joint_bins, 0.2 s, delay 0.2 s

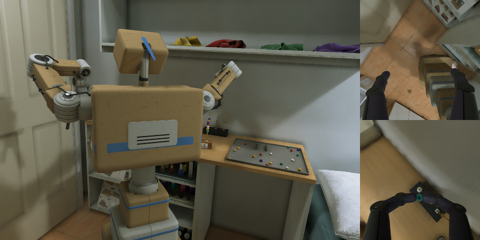R joints -30 128 4 66 -33 39 -160, 495 -620 176, 47 2 -88, 4 -100 0, 9, tips 0 -14 129, 0 12 130. L joints 122 26 -105 98 -84 25 -110, 409 216 137, 0 0 -100, 0 -100 0, 126, tips 0 75 146, 0 -74 147. Torso joints 387. Base. Camera -936 277 521, 88 -41 -25, -41 -91 5

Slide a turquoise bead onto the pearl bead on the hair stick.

120 131 131 121 131 132 130 0 128 128 128 128 128 128 128 128 128 128 128 128 128 255 128 128 128 128 128 128 128 128 128 128
